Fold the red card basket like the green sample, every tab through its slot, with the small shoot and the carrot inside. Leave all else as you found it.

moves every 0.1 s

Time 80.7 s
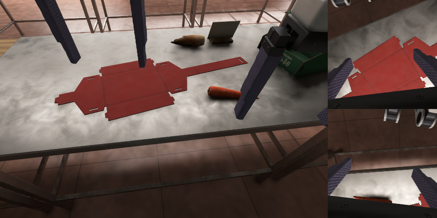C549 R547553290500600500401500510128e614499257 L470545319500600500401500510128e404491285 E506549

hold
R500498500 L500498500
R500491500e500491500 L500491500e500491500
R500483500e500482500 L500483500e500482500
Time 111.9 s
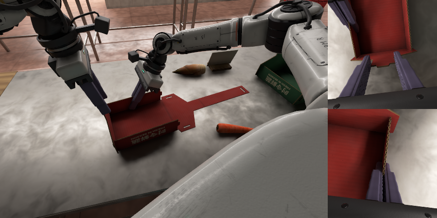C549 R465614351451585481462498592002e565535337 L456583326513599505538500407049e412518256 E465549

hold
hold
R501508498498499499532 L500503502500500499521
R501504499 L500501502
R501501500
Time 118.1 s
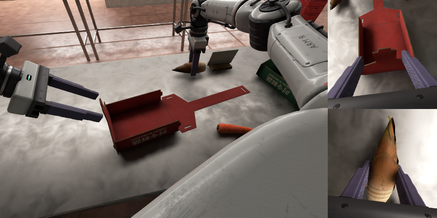C549 R530610407500600500493500600049e555533337 L451583324566570527538500407080e387542233 E465549

R484461479500498500500
R477474470499495500500e521476494
R473483465499494500500e517479494
R471486463499495501500
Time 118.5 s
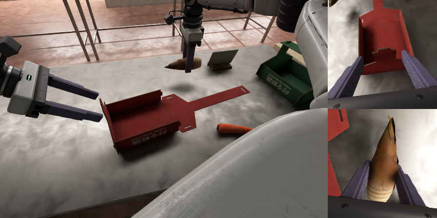C549 R520599394500600501486500599049e565522335 L451583324566570527538500407080e387542233 E465549

R470488462499495501500
R470489463499495500500
R470490463499495500500
R470491462500495500500
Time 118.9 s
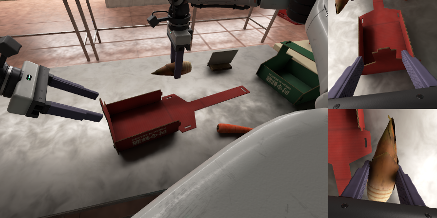C549 R507595378500600500479500598049e568518333 L451583324566570527538500407080e387542233 E465549

R470493462500495500500
R469495462499495500500e491490499
R469498462499495500500e487490500
R470499462499495500500e485493501
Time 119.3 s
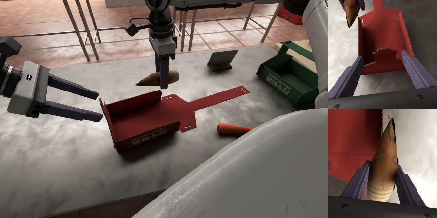C549 R496593363501600500472500596049e564514333 L451583324566570527538500407080e387542233 E465549

R470501462499494501500e483495501
R470504462500494501500
R470506463500495500500 L500500500
R472507465499496500500
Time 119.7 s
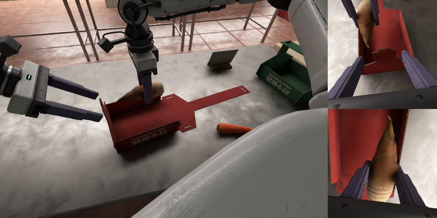C549 R481595344501600500463500593049e555512334 L451583324566570527538500407080e387542233 E465549

R483505479499497500500
R495501493
hold
hold
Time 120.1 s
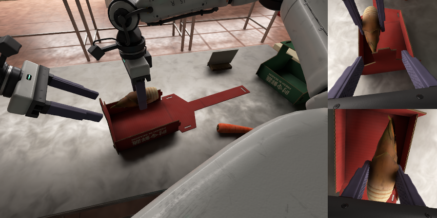C549 R478596340500600500462500592049e551512334 L451583324566570527538500407080e387542233 E465549

R500517500
R500533500
R500538500e494514504
R500532500e495511503
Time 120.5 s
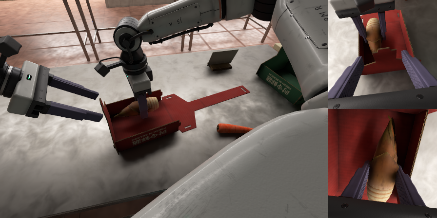C549 R478609340501600499462501592049e549517335 L451583324566570527538500407080e387542233 E465549

R500522500e497508502
R500513500500500501513
R500506501
hold
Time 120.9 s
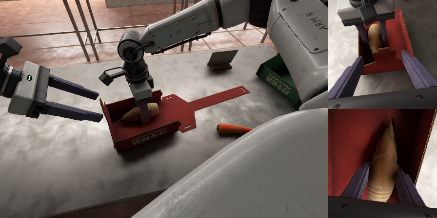C549 R478615340500600499462500592049e548520336 L451583324566570527538500407080e387542233 E465549

hold
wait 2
R500498500
R500489500
R500478500
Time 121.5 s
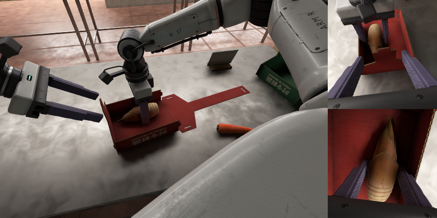C549 R478613341500600500462500592062e549519336 L451583324566570527538500407080e387542233 E465549

R500465499
R503458498500500500504
R519468496500503502500
R537483493499506505500e550493492
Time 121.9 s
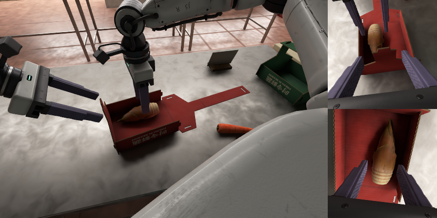C549 R481598340498600500463499593062e556513334 L452583324567570527538500407080e387543233 E465549

R546493492499507506500e561502489
R546495491499507506500
R546497491498508506500
R547498491498508506500
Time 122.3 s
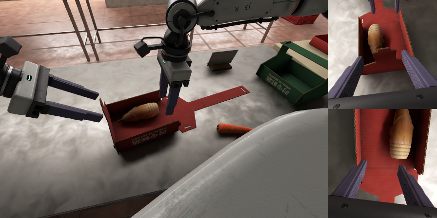C549 R499595336489599500473497596066e584517327 L451583324567570527538500407080e387543233 E465549

R547500491498507506500
R546503490498507505500
R546505491499508505500
R546506492499508506500
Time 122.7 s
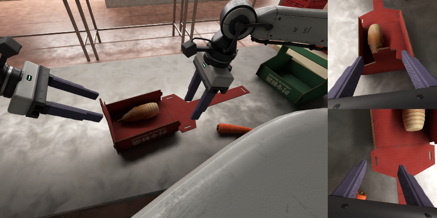C549 R522595332478597500486497599066e609534310 L451583324567570527538500407080e387542233 E465549

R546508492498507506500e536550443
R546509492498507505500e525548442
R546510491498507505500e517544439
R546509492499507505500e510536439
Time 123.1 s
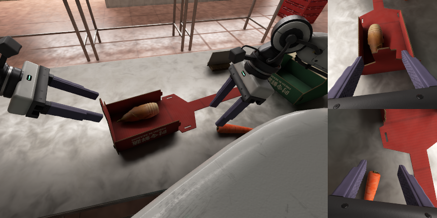C549 R542599328468595501497498600066e621555284 L451583324567570527538500407080e387542233 E465549

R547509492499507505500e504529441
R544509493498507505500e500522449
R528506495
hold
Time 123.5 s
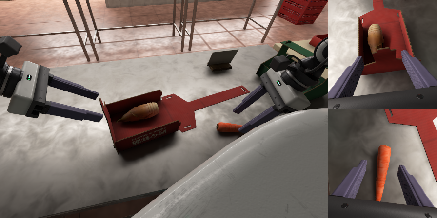C549 R558602325460592502506500600066e621565263 L451583324566570527538500407080e387542233 E465549

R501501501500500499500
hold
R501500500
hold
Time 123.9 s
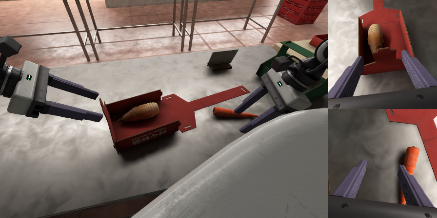C549 R559602325461592502506500600066e621565262 L451583324566570527538500407080e387542233 E465549

hold
R500502524500501500500
R499506545500502500500e501488537
R499516542500502500500e499491531
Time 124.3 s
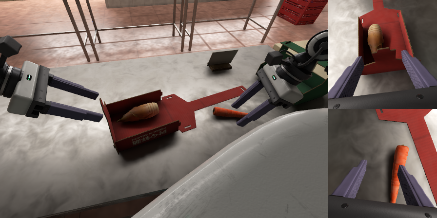C549 R558604335461592503508500600066e622562271 L451583324566570527538500407080e387542233 E465549

R500524528e498496517
R500524513501501500500e499500505
R500520505e500501499
R500512500e500502497
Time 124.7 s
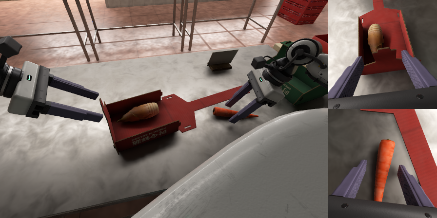C549 R558613342461592503509500600066e621561275 L451583324566570527538500407080e387542233 E465549

hold
R500500500
R500500500500500500460
R500500500500500500460
R500500500500500500460
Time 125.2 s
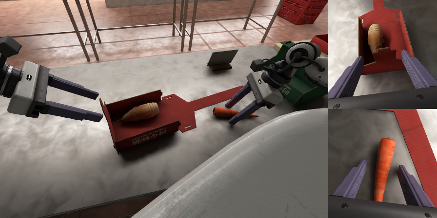C549 R558614342461592504509500600066e621561275 L451583324566570527538500407080e387542233 E465549

hold
R500500500500500500467
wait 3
R500499500
hold
hold
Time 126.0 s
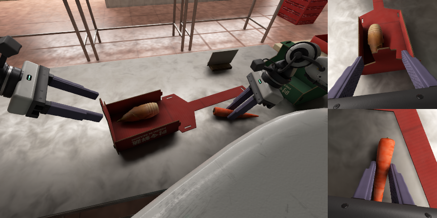C549 R558614342461592504509500600027e621561275 L451583324566570527538500407080e387542233 E465549

hold
R492480498500499500500
R482461496500498500500e499493515
R468464492500495500500e497490523
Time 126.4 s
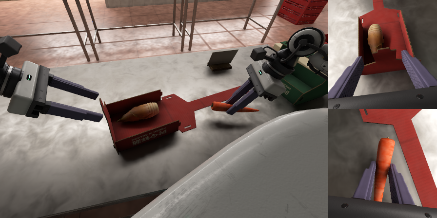C549 R553604341461592503507499600027e621559278 L451583324566570527538500407080e387542233 E465549

R457476490500492500500e495486530
R451483488500491500500e493480535
R450485488499491501500e491474537
R450486488500491501500e488467538
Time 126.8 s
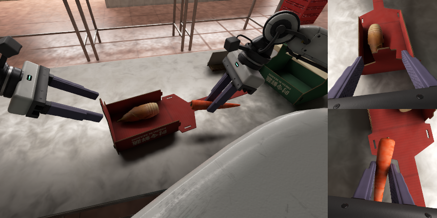C549 R532596336462592497493500600027e618551293 L451583324566570527538500407080e387543233 E465549

R449488488500492501500e484462539
R448490487500492501500
R448492488500491501500
R448495488500491501500
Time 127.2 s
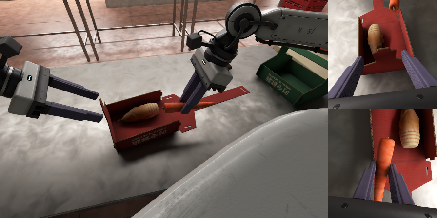C549 R509592330463593492480500598027e608533311 L451583324566570527538500407080e387542233 E465549

R448498488500492502500
R447500488500492502500
R447503488500491501500
R447506488500491501500e447478525
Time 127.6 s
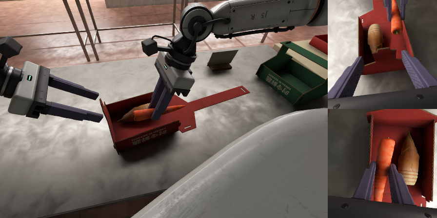C549 R486593324465593487467501594027e587519326 L451583324566570527538500407080e387542233 E465549

R451507490500492502500e449485519
R470504494500495502500
R490501498
hold
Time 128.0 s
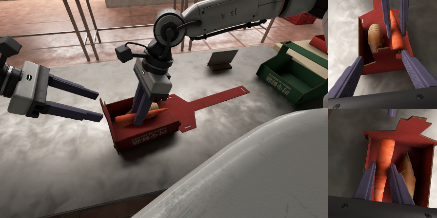C549 R476595322464592485461500592027e573515331 L452583324566570527538500407080e387542233 E465549

R500500501
hold
hold
R500517502
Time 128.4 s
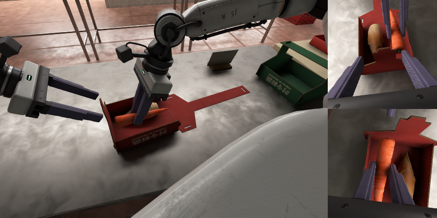C549 R476596322464592485462500592027e573515331 L451583324566570527538500407080e387542233 E465549

R500533502
R500537501
R500533500
R500523500
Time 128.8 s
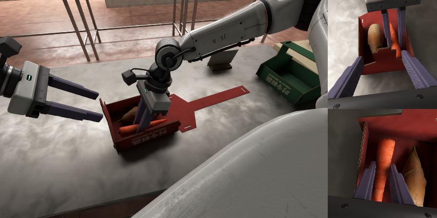C549 R476611322464592485461500592027e571521333 L451583324566570527538500407080e387542233 E465549

R500513501500500500513
R500506501
hold
hold
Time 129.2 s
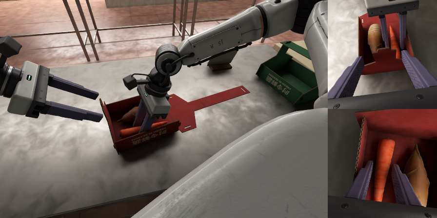C549 R476613322464592485461500592040e570523334 L451583324566570527538500407080e387542233 E465549

hold
hold
hold
hold
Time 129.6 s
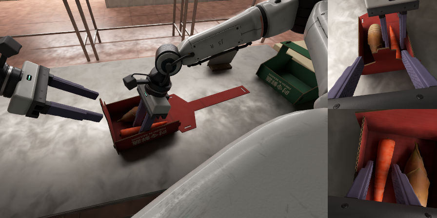C549 R476613322464592485461500592040e570523334 L451583324566570527538500407080e387542233 E465549

R500498500
R500489500e501492498
R500478500
R500465500
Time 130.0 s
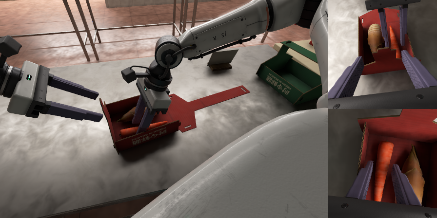C549 R476608322464592485461500592040e571520333 L451583324566570527538500407080e387542233 E465549

R503458502500500500530
R519469510501500498500
R537485518502500496500
R545493522502500495500e535505486
